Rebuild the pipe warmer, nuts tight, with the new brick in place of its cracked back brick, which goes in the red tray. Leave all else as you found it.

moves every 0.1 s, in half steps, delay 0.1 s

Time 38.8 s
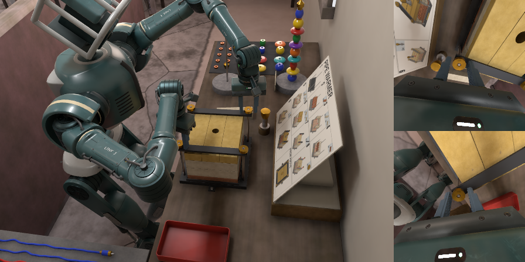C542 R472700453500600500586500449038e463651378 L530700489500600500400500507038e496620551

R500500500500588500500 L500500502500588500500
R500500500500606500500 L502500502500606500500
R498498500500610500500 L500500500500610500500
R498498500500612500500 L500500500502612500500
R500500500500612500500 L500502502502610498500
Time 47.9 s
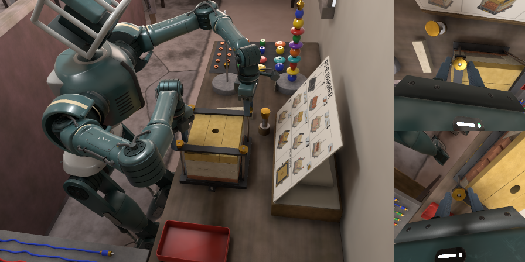C542 R472699453500600500573500568038e460637379 L530699489500600500466500406038e502640558

R500500500500500500480 L500500500500500500480
hold
hold
hold
hold
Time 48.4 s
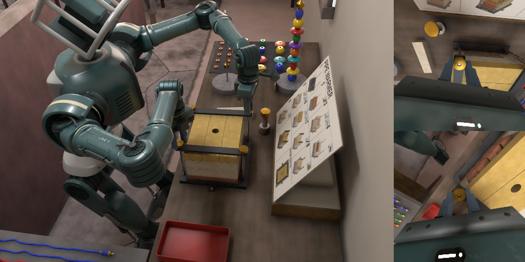C542 R472699453500600500574500568028e460637379 L530699488500600500465500406027e502640558

hold
R500500502500452500500e500498500 L500500502500452500500
R500500502500406500500 L500500502498406500500
R500500500500392500500 L500500502498390500500
R500500500500390500500 L500500502498390500500
R500500500500388500500 L500500502498388500500e498486498
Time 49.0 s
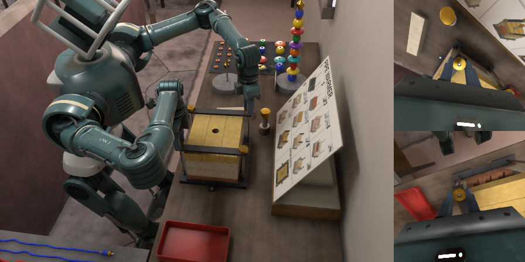C542 R472699453500600500517500598028e461639378 L530699488500600500529500404027e502639558

R500500500500390500500 L500500502498388500500
R500500500500390500500e502510502 L500500502498388500500
R500500500500390500500 L500500502498388500500
R502500500500390500500 L500500502500388500500
R502500498500390500500e502508500 L500500502500388500500e495482497
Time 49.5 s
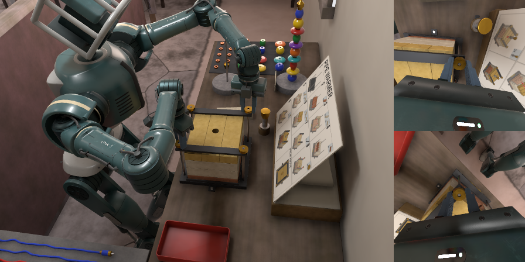C542 R472699453500600500424500565028e461643378 L530699488500600500597500476027e501636558

R502500498500388498500 L500500502500388500500
R502500498500390498500 L500500502500388500500
R502500500500390500500 L500500500500388500500
R502500500498390500500 L500498500500388500500e495482495
R502500500500390500500 L500498500498390500500
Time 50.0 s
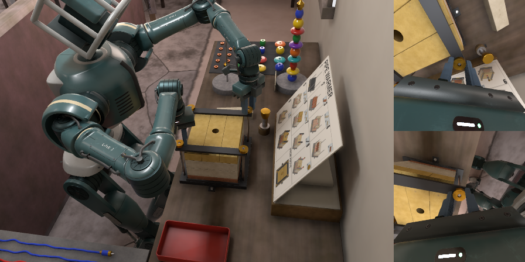C542 R472699453500600500406500467027e462646378 L530699489500600500569500572027e501632557

R502500500500390500500e500504498 L500498500498390500500
R502500500500390500500 L500498500498390500500
R502500500500390500500 L500498500498390500500e493478493
R502500500500388498500 L500498500498390500500
R502500500500390498500 L500498500498390500500
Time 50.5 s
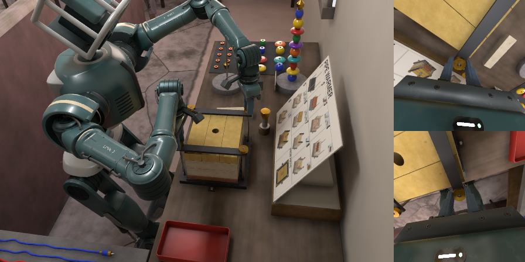C542 R472699453500600500481500402027e462649378 L530699489500600500472500596027e499627555

R502500500498390500500e502502500 L500498500498390498500
R502500500500390498500 L500498500498390498500
R502500500500390498500 L500498500498390500500
R502498500500398500500 L500498498500398500500
R502496500498436500500 L500496500500436500500e494478489
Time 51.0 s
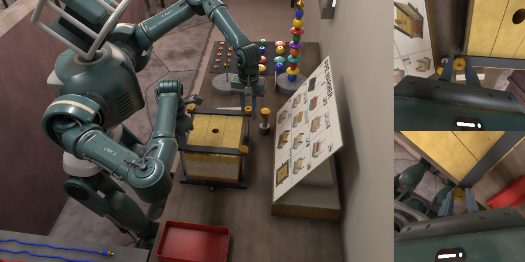C542 R472699453500600500575500434027e463651378 L530699489500600500403500525027e497623553

R502494500500478498500 L500494500500478500500
R502494500500496498500 L500494500500496500500
hold
hold
hold
R500482500 L500484500
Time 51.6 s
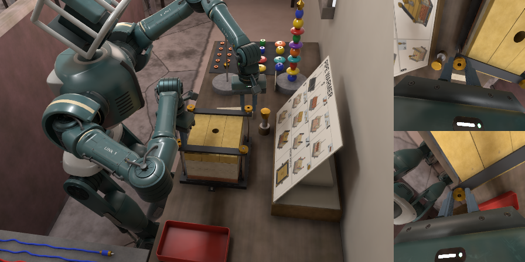C542 R472698453500600500586500449027e463651379 L530698489500600500400500506027e496620552

R501466496500502500500 L498468502
R502470487500508500500 L496470509
R503484473500516500500 L491482518500502500500
R506498448500530500500 L487498535500504500500
R509510425500544500500 L479514555500506500500
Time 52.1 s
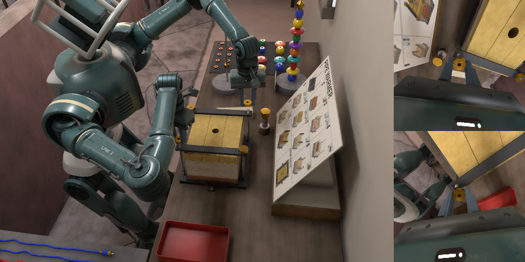C542 R472693450500600500583500444027e461648376 L530693491500600500400500507027e495617554

R512518410500554500500 L472524571500508500500
R511522404500558500500 L471530575500508500500
R512530408500560500500e414514448 L475544566502508502500
R510542418498560500500e425514462 L480556551502508502500e495532546
R510558437498558500500e446520474 L486572533500506500500e508546531
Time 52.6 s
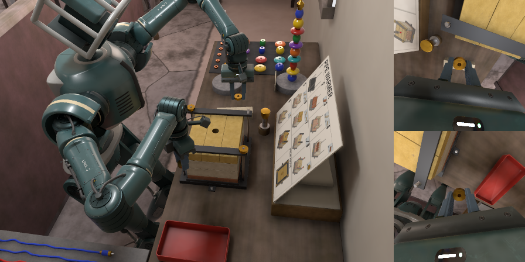C542 R475698426500600501546500411027e439653360 L523700508500600500401500514027e490619571

R506574460500554500500 L493584518500504500500e519558521
R504590479500552500500 L498592509500506500500e524564505
R502600491500550500500 L500594502e523568501
R502602498500542500500 L500592502500504500500e522566496
R500598500500534498500 L500586500e518554490
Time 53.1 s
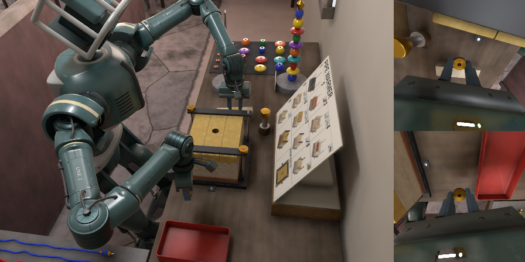C542 R477720416500600500496500400027e431660357 L521723513500600500402500519027e495635576

R500578500500520498500 L500566500e512536489
R500554500 L500544500e507530494
R500534502 L500528500e503530504
R500520502 L500518502e502524502
R500510500 L500508502e500512502
